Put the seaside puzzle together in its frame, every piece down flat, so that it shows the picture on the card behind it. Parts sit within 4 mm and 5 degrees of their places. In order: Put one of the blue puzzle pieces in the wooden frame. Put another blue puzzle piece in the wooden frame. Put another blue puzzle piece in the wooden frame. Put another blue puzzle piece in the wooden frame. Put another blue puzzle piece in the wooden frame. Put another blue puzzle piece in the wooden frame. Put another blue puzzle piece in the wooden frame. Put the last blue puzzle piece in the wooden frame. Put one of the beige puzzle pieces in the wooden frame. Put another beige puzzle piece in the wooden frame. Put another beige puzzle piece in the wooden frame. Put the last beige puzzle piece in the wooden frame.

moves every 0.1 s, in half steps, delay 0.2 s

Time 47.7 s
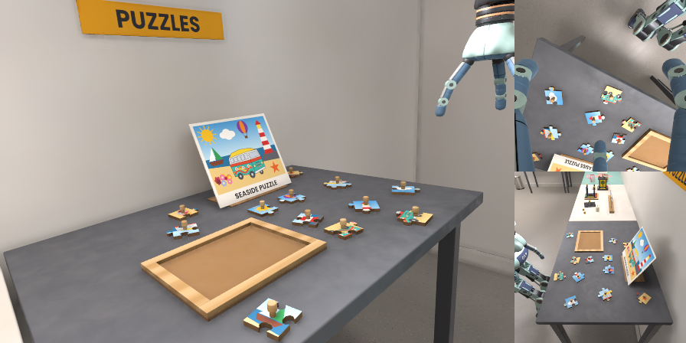C514 R613516415500600501425500434142t500418647i571541647m429541647e602411339

hold
B504498504
B514495514
B528490528
B541486541
B551483550
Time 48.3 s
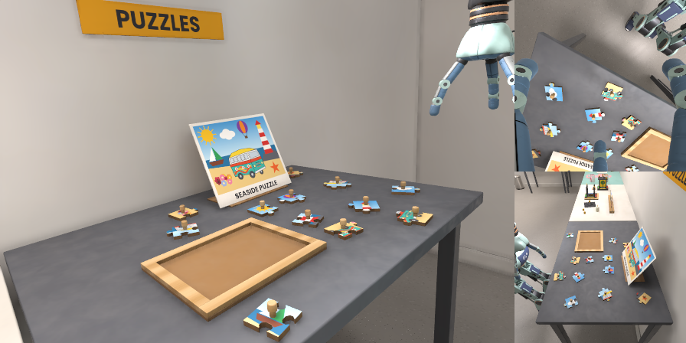C514 R610516418500600501427501432142t500418647i571541647m429541647e601411342

B556482555
B556482556
B552483553
B545485546
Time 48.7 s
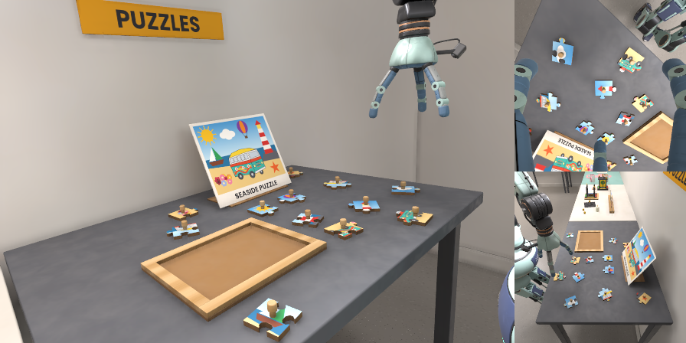C514 R583516440500600501438501421142t500418647i571541647m429541647e588410361

B536488536
B523492523
B509497510
hold
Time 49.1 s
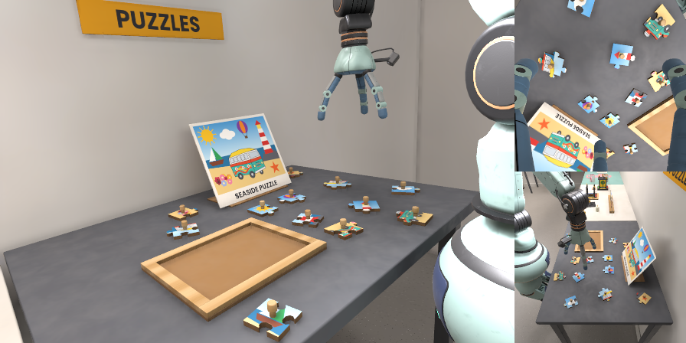C514 R558516455500600500449500414142t500418647i571541647m429541647e572411378

hold
hold
hold
hold
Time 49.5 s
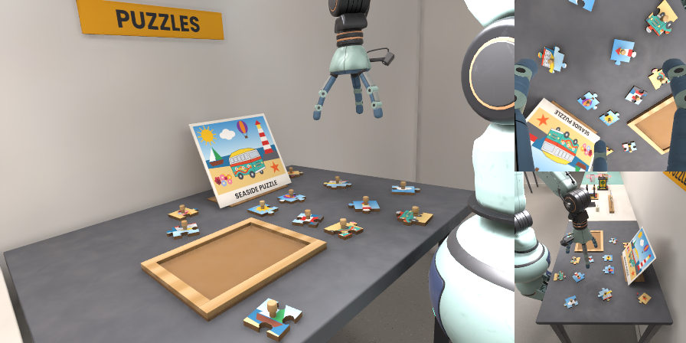C514 R558516454500600501449501414142t500418647i571541647m429541647e570411379

hold
hold
R492504499t500512500i490494500m510494500
R481510497500502500500
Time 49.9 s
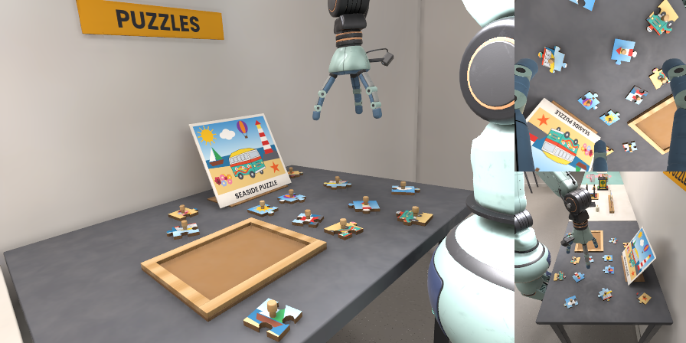C514 R557516455500600501449501414142t500418647i571541647m429541647e570411379

R467516496500512500500t500511500i491495500m509495500
R456522494500524500500t500507499i491495499m509495499
R450526493500538500500t500506500i491495500m509495500
R450528493500550500500t500505500i491495500m509495500
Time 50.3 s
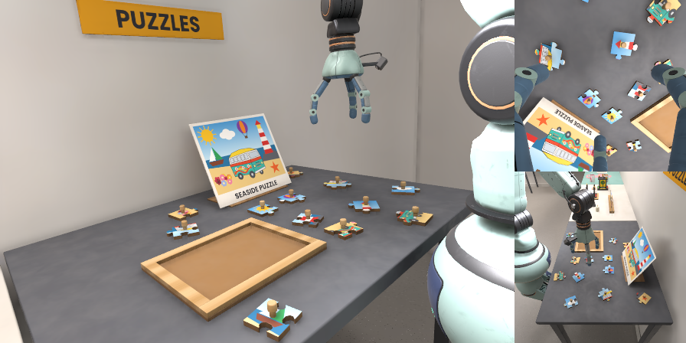C514 R552519454500600501444501417123t500431647i560535647m440535647e569411380

R450528493500560500500t500506500i490494500m510494500
R450526495500566500500t500507500i490494500m510494500
R452528494500570500500t500508500i490494500m510494500
R454528494500572500500t500508500i490494500m510494500
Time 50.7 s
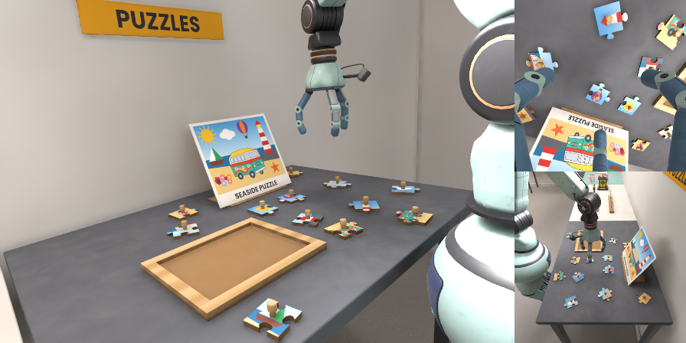C514 R541525452501600501416501445100t500438647i549528647m451528647e565413384

R456528494500572502500t500508500i490494500m510494500
R458526493500572502500t500508500i490494500m510494500
R458526493500572500500t500508500i489494500m511494500
R458526495500574500500t500511500i489494500m511494500
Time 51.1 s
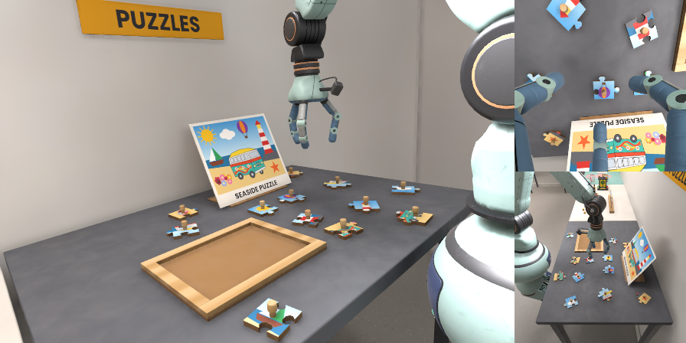C514 R531531451500600500400500497076t500448647i537521647m463521647e560416387

R458528495500572500500t500512500i495497500m505497500
R458528493500572500500t500512500i496498500m504498500
R456530494502574500500t500512500
R456530494502572502500t500506499i490494497m510494497
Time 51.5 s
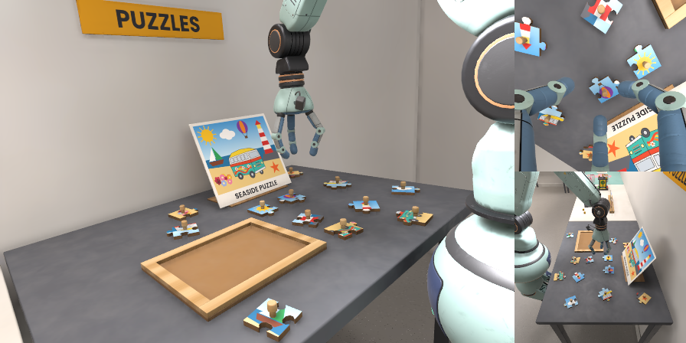C514 R521537450501600500413501549052t500461647i527516647m473516647e555419391

R456534494500568502500t500504500i499499500m501499500
R454534494500564500500t500502500
R454534494500558500500
R456536494500550502500
